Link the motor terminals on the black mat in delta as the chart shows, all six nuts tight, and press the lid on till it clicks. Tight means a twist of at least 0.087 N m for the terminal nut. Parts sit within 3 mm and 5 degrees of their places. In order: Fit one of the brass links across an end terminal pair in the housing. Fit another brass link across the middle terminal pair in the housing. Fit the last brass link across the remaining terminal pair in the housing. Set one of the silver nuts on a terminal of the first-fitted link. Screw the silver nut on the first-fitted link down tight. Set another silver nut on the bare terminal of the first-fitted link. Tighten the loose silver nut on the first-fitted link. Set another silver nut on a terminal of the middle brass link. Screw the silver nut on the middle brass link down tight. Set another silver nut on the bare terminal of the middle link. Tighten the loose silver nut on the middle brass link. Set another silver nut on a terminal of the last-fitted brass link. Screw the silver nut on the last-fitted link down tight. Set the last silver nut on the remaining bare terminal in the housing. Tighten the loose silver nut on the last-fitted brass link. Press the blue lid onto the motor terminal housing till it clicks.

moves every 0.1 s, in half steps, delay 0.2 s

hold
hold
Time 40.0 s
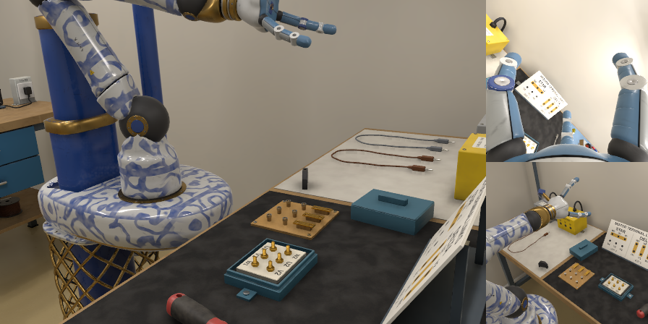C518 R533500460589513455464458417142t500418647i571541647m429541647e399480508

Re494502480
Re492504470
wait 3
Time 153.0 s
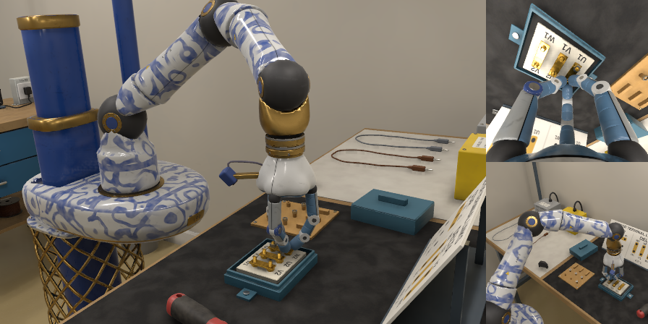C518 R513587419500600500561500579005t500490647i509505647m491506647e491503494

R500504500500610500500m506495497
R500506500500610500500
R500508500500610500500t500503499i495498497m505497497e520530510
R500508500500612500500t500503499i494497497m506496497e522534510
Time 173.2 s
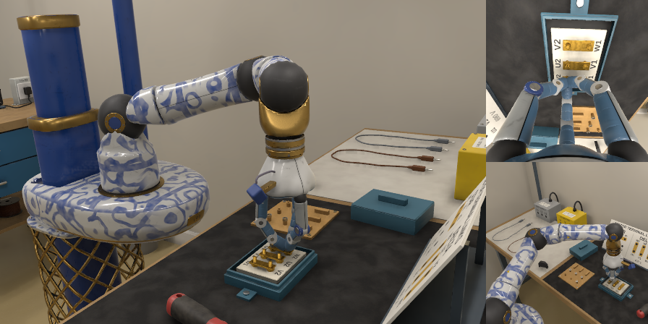C518 R513588419500600499453501589000t500493643i507503644m494503644e506532500

Rt500495502i505503502m496503502
Rt500499501i501501501
Rt500501500
hold
R500498500t500499500i502501500m498501500
R498490500
R498482502500496500500
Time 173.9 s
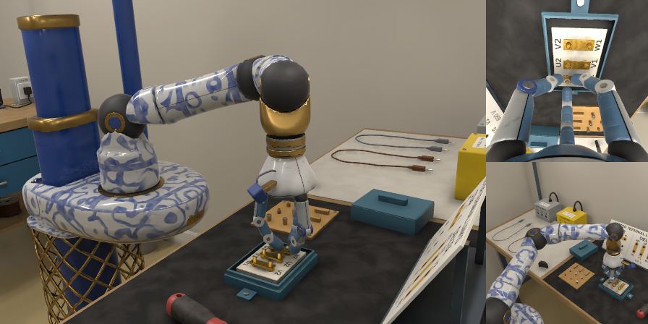C518 R513588419500600500454501589015t500484647i513508647m486508647e506532500

R498478508500474500500
R498480516500446502500e498484512
R496486530500420502500e502488528
R496494542502404500500e500480542
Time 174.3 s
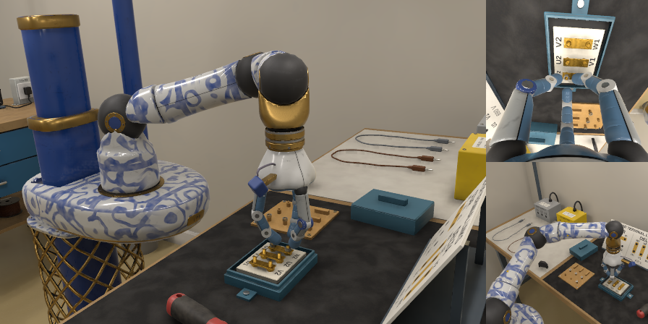C518 R513584420500600500443501582019t500483647i515509647m485509647e506529501

R493500550502396500500e497474550
R491502554500394500500e495474554
R491500554500394502500e493472556
R491498554500396502500e489470554
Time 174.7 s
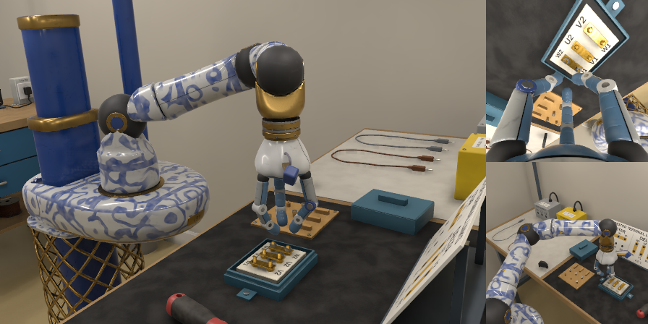C518 R512583429500600500404500527019t500483647i516509647m485509647e505524511

R491500554500394502500e485466552
R493500554500394500500e481464552
R493500554502394500500e478462548
R491500554502394502500e474460546
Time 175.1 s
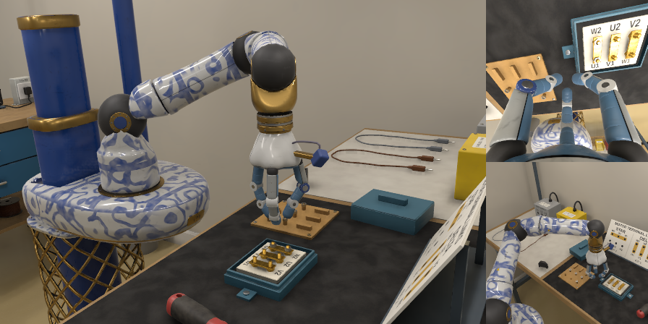C518 R510583440500600499411500454019t500483647i516509647m485509647e502517523

R491500554500394502500e470460546
R493500554500394500500e466458544
R493502552500396500500e462456538
R494504546500398502500e462458530
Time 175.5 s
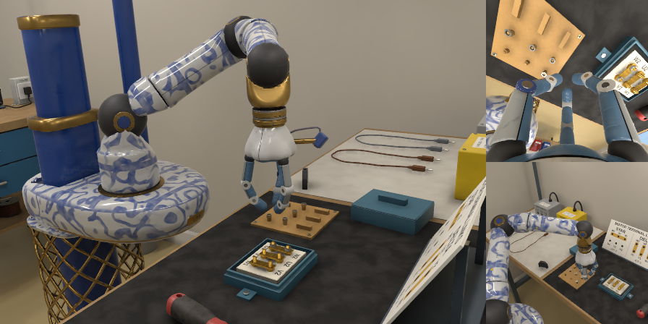C518 R508583451500600499468500405019t500483647i516509647m484509647e496508533

R496512534500414502500e472468516
R498520520502436502500e484480504
R500522508502464500500e496494498
R498518502500486500500e502502498
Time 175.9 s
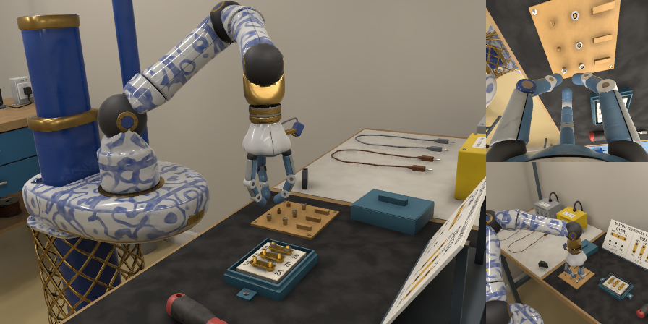C518 R507585460500600500534500406019t500483647i516509647m484509647e490501537

hold
R500502500
hold
hold
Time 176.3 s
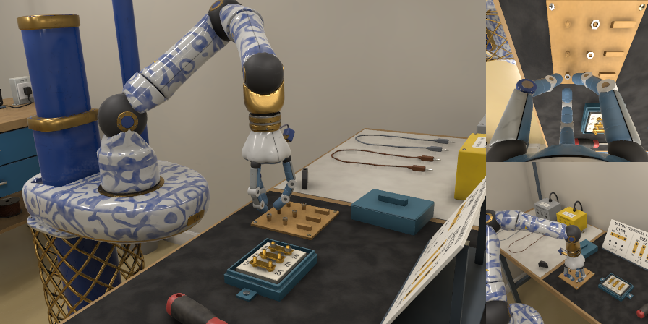C518 R507588461500600500544500410019t500483647i516509647m484509647e490501537

R500502500
R502506500
R502512500
R500518500
R500520500
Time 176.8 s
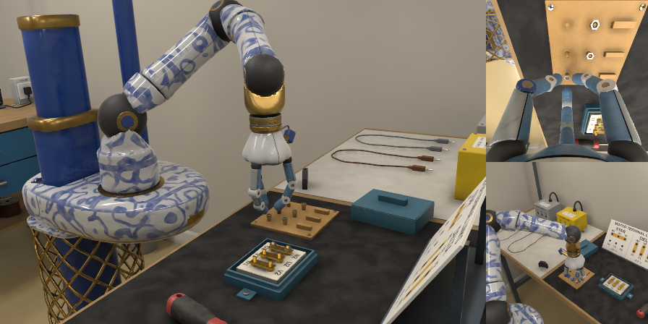C518 R508589461500600500544500410019t500483647i516509647m484509647e491502537

R500518500
R500514500
R500510500
hold
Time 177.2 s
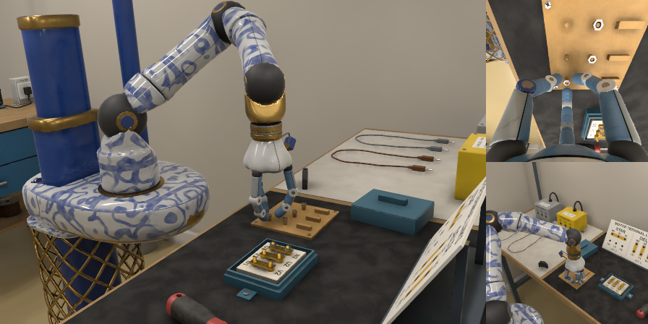C518 R508593461500600500544500410019t500483647i516509647m484509647e492503536

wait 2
Rt500506500i495497500m505497500
hold
Ri495497500m505497500
Rt500504498i495497497m505497497
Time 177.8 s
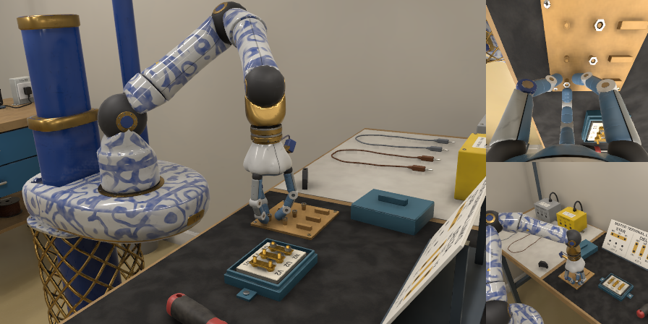C518 R508593461500600500544500410014t500486647i514508647m486508647e492503536

Rt500500499i499499499m501499499
Ri499499500m501499500
hold
Rt500503499i497498498m503498498
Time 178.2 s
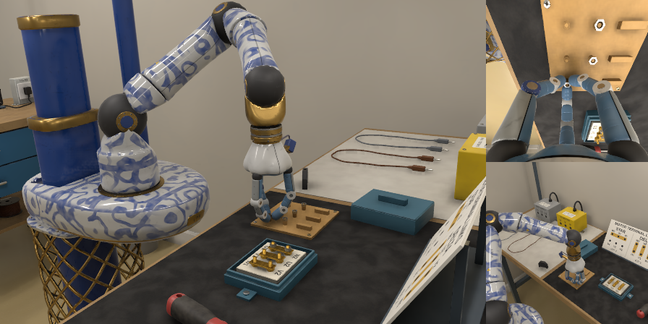C518 R508593461500600500544500410008t500488646i511506646m489506646e492503536

Rt500505498i494497496m506497496
R500498500t500504498i495498497m505498497
R500492500
R498484500m504498498
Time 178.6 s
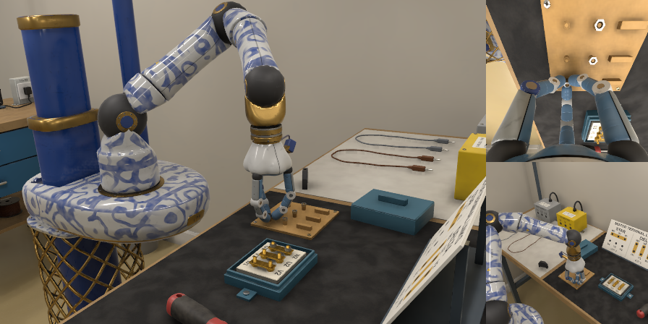C518 R508593461500600500544500410006t500489646i510505646m490505646e492503536

R498474500
R500466494500486500500
R500458484500460500500e484476486
R496462466500434500500e482470464
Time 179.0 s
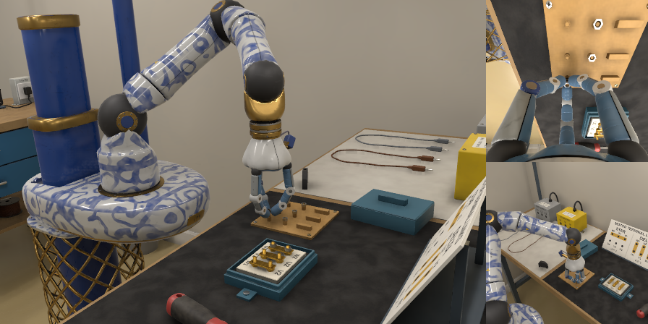C518 R507589461500600500544500410006t500489646i510506646m490506646e490501536

R495476448500412500500e485468442
R493488432500400500500e489472424
R493496424500396500500e491478418
R493498422500396500500e489484416
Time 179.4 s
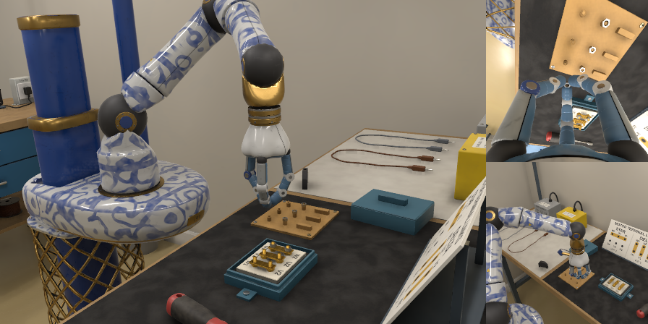C518 R507583452500600500583500444006t500489646i510506646m490506646e487495525

R493498420498394500500e489490418
R493498422498394500500e487494422
R493500424498394500500e487500424
R493500424498394500500e487504426
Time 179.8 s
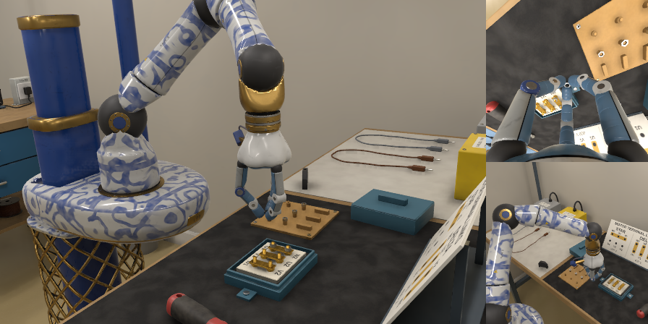C518 R505583436500600500599500516006t500489646i510506646m490506646e485492508

R493500428500394500500e485506430
R495502442500406500500e487506442
R494510460498422500500e488504460
R498516478498448498500e494504478
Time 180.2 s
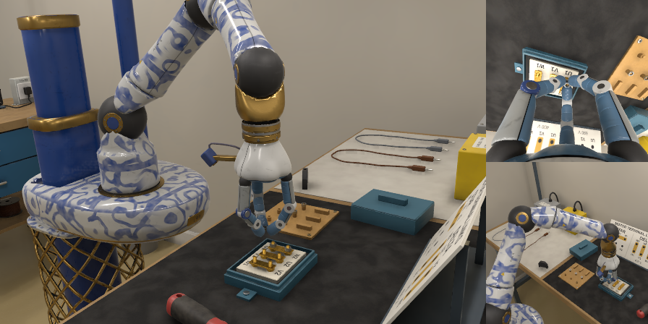C518 R504583421499600501560500580006t500489646i510506646m490506646e482494493

R498516492498476498500
R500512498
hold
hold
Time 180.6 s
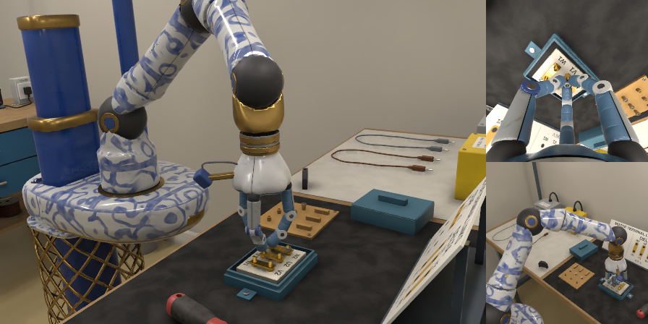C518 R503586417500600500533500594006t500489646i510506646m490506646e481494490

hold
R500502502
R500504502
R500506502
R500508500
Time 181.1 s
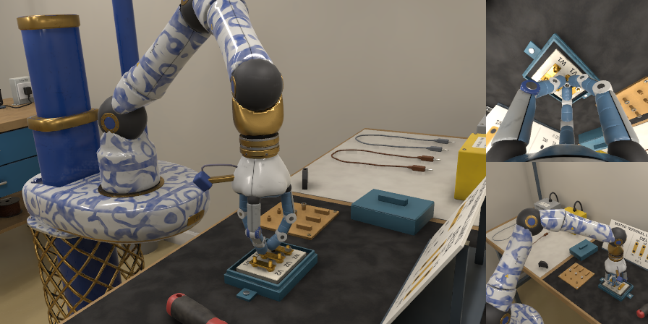C518 R503587417500600500534500594006t500489646i510506646m490506646e481495490

R500508500
R500506500
hold
Rt500504498i496497498m503498499
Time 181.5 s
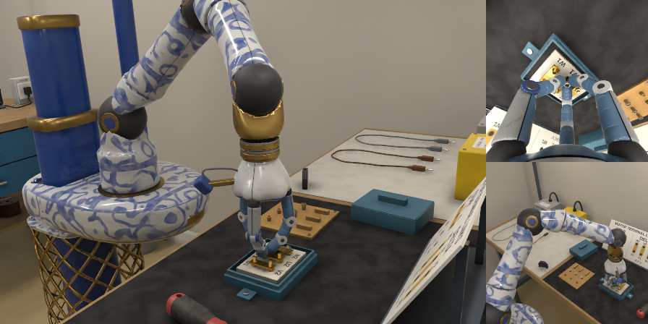C518 R504588417500600500534500594006t500489646i510506646m490506646e482495490

hold
hold
Rt500502499i498499499m502499499
Rt500499500i499500500m501500500
